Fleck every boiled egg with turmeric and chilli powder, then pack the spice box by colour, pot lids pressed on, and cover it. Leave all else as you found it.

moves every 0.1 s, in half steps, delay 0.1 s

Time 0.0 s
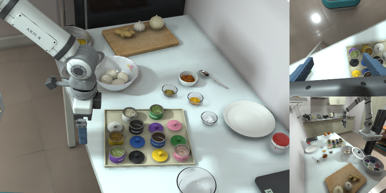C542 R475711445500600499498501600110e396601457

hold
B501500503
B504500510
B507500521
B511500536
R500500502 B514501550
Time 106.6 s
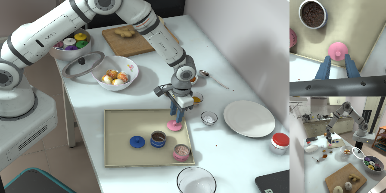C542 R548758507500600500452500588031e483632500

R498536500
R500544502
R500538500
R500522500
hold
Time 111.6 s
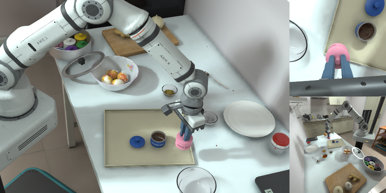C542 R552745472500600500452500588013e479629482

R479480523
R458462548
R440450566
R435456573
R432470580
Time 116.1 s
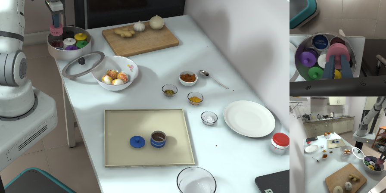C542 R418744627500600500452500588013e412621558

R500526500
R498554498
R498564500
R498554500
R500538500
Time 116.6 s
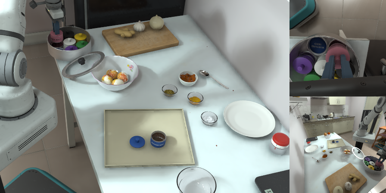C542 R418755627500600500452500588013e412626563

R500524500
R500516500
R500516498
hold
R500502500
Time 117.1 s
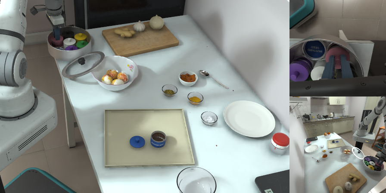C542 R418761627500600500452500588013e412630567

hold
hold
R500500500
R500498500500502500513
hold
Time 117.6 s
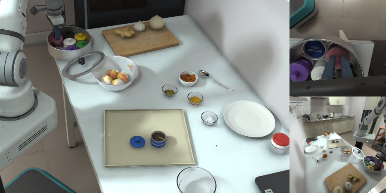C542 R418761627500600500452500588013e412630567

hold
R500498500
hold
hold
R500494500
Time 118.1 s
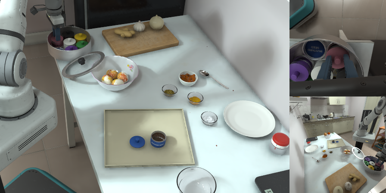C542 R418761627500600500452500588026e412630567

R500464500
R502432498500500500505
R506412487
R517412474
R535444447
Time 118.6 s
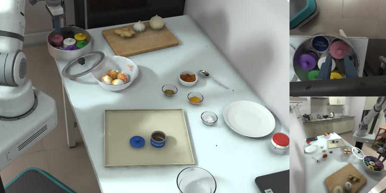C542 R419746625500600500453500588030e412623560

R552480420
R561500409
R560502407
R560502407
R561502409
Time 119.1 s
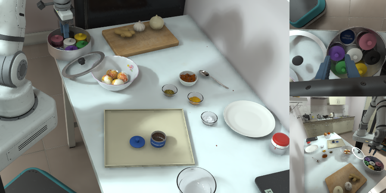C542 R433741604500600500452500588031e418612545

R561502409
R561500409
R560500407
R560502407
R561502409
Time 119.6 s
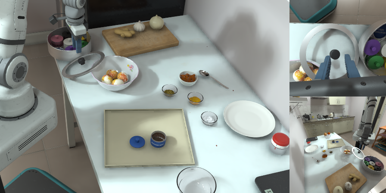C542 R448742582500600500452500588031e425607532

R561500409
R561500409
R561502409
R563502411
R563502411
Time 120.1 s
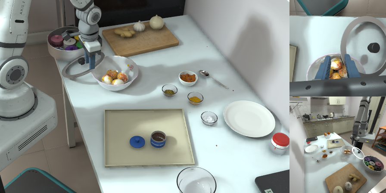C542 R466742555500600500452499588031e431604520

R563500409
R561500409
R563502409
R563502409
R563502409
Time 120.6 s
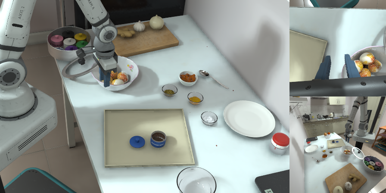C542 R482743531500600501452499588031e438603510

R563500409
R565500411
R565504411
R565512411
R561524411
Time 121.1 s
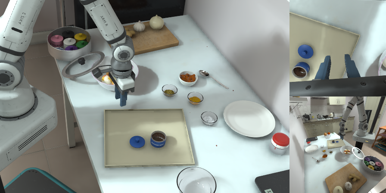C542 R499743506500600501452499588031e447605500

R558540418
R555554424
R548558435
R538552449
R520530471
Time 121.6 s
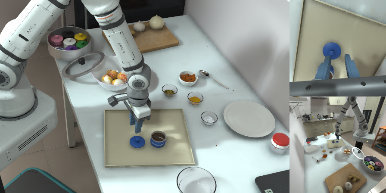C542 R512756486499600500452499588031e464615490

R509510491
R502500500
hold
R500504500
R500518502
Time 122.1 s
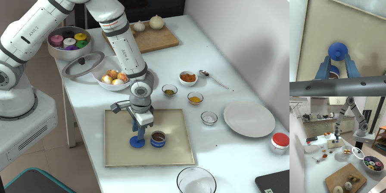C542 R514758484500600500452500588031e468618488

R500534502
R500542500
R500538500
R500522500
hold
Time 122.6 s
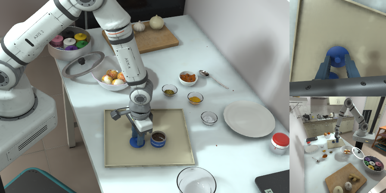C542 R514767484500600500452500588031e474623487

hold
R500498500500500500470
R500500500
hold
hold
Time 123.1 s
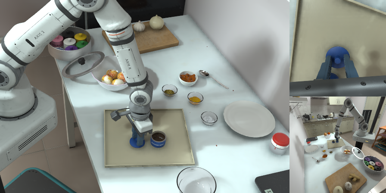C542 R514767484500600500452500588022e474623487

hold
hold
R500494500
R500470500
R502444500
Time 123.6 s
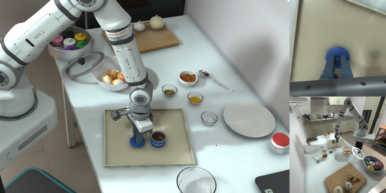C542 R514767484500600500452500588013e474623487

R508424501
R520420501
R549444506
R574474508
R580494510
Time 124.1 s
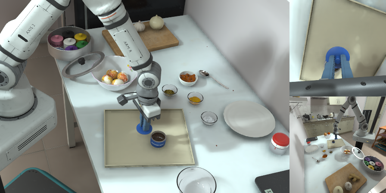C542 R521749485500600500452500588013e464615488

R566498507
R537500503
hold
hold
hold
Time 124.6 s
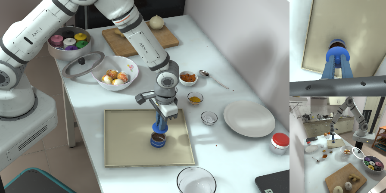C542 R533749486500600500452500588013e471620489

hold
hold
hold
hold
R498522498
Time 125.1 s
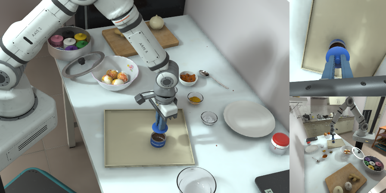C542 R532749486500600500452500588013e470620489

R498544498
R500546498
R500534500
R500524500
R500522500
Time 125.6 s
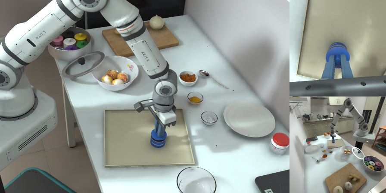C542 R532758486500600500452500588013e475624489

R500526500
R500534500
R500534500
R500526500
R500508500
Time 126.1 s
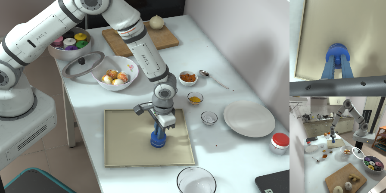C542 R532761486500600500452500588013e478626489

R498484500
R498452500
R498426498
R500432498
R502448500
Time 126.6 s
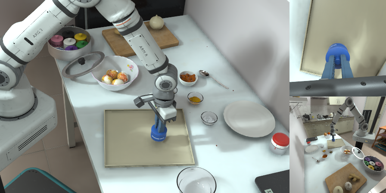C542 R532750486500600500452500588013e472621489

R500470502
hold
hold
hold
hold
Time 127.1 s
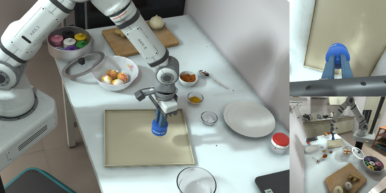C542 R532745486500600500452500588013e468618489

R479482521
R458464546
R442452566
R435456573
R432470578
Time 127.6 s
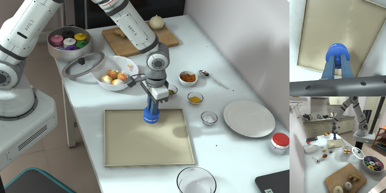C542 R525739494500600499452501588013e460612493

R428484580
R426494582
R426498582
R426500582
R428500582
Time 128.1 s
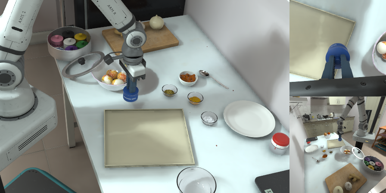C542 R503734518500600499452501588013e445605502

R428500584
R426500584
R426500584
R426500582
R428500582
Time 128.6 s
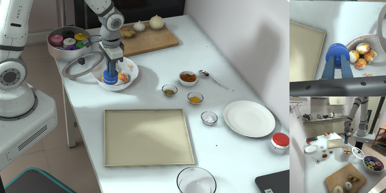C542 R484735540501600499452501588013e435602509

R428500584
R428500584
R426500584
R426498584
R428498584
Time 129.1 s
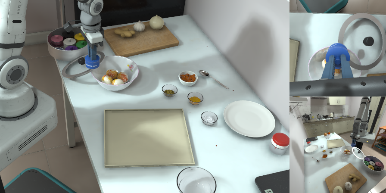C542 R464735562501600499452501588013e428602517

R428500584
R429500586
R427500586
R427500586
R429502586
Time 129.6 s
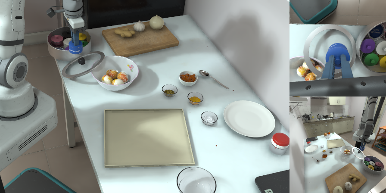C542 R444734584501600499452501588013e421604527

R429506586
R430520584
R432532580
R443540570
R455540554
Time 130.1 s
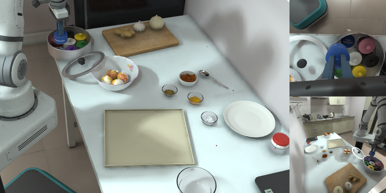C542 R426739606501600499452501588013e415610542

R474526532
hold
hold
hold
hold
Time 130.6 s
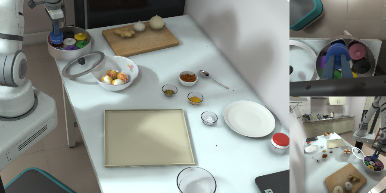C542 R421744611500600500452500588013e413615550

hold
hold
R502526502
R503554504
R503564504
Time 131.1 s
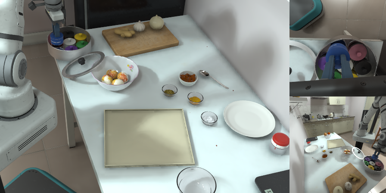C542 R421746611500600500452500588013e413616551

R500554500
R500538498
R500526500
R500518500
R500514500
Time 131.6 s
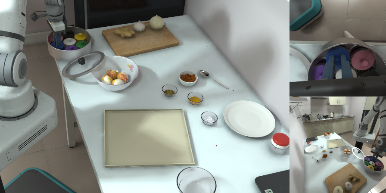C542 R421759612500600500452500588013e415622560

R500508500
hold
hold
R500502500500500500512
hold
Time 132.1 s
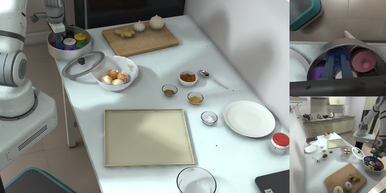C542 R421761612500600500452500588013e415624561

hold
R500502498
R500484498
R500450498
R509428489499498496525
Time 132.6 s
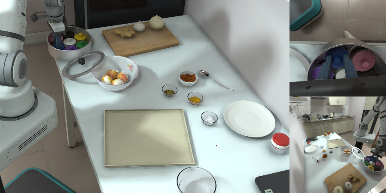C542 R421760612500600500452500588025e415623560

R524430471496498488500
R544452450491500479500
R560476432488500471500
R570492420486500468500
R574496416485500466500
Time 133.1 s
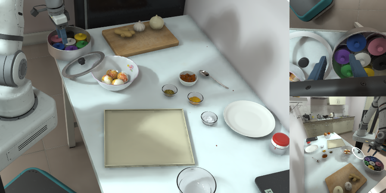C542 R432745600517598494453513587050e414613548

R568496422487500465500
R562496431488500469500
R544496450491500477500
R521498475
hold
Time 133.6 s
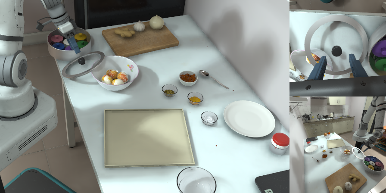C542 R447744583541590485459533585050e415611544

hold
hold
R506518499
R514536496500502498500
R518542496
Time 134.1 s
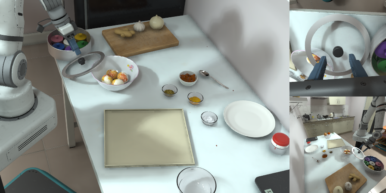C542 R448747583541590485459533585050e415612545

R517540494
R517538492
R515534494
R510520497
hold
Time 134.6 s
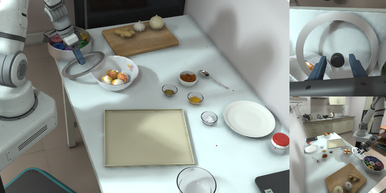C542 R452757581542590484460534585050e419618553

hold
R500500500500500500460
R500500500500500500460
R500500500500500500460
R500500500500500500460
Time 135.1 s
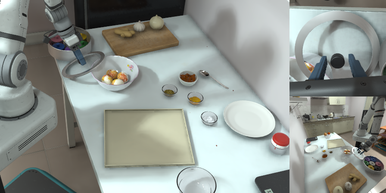C542 R452757581542590485460533585043e420619554

R500500500500500500462
hold
R500496498
R503478492503500504500
R504460483504500512500
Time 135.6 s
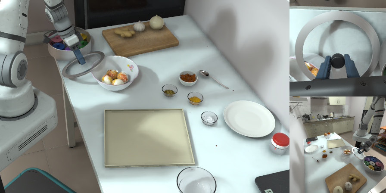C542 R452757581541590485460533585029e420618554

R500452484507500523500
R493454493512500531500
R489458506515500534500
R483464520512500533500
R471476556510500527500
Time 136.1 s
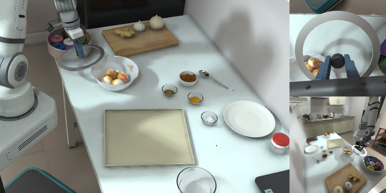C542 R451745579518598493454515587029e423609538

R460490592507498519500
R454498609506498513500
R454500609506500511500
R454504607506500511500
R456508607503500508500
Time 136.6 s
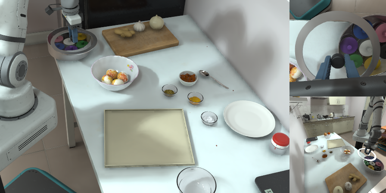C542 R440743604503600499452502588029e422612544

R460514596503500504500
R468514577
R482510545
hold
hold
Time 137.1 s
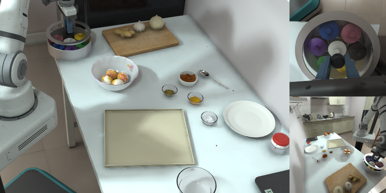C542 R432747623500600500452500588029e419621557

hold
R500518498
R502534498
R502534500
R502520500
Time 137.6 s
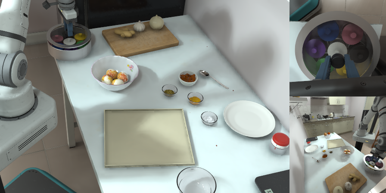C542 R433751623500600500452500588029e420623559

R500514500
R500512498
R500508498
hold
hold
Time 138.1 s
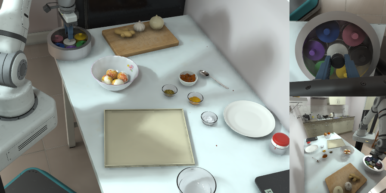C542 R433754623500600500452500588029e420625562

R500504500500500500517
hold
hold
hold
hold
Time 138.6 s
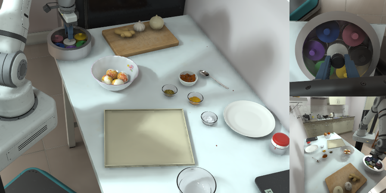C542 R433754623500600500452500588029e420625562

hold
hold
hold
R500484500
R500456500
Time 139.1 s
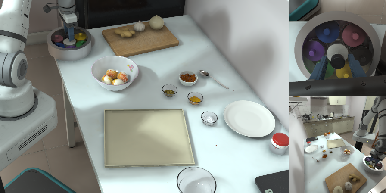C542 R433755623500600500452500588046e420626562

R496430499500500500524
R488416498
R482416498
R482428500
R488452500
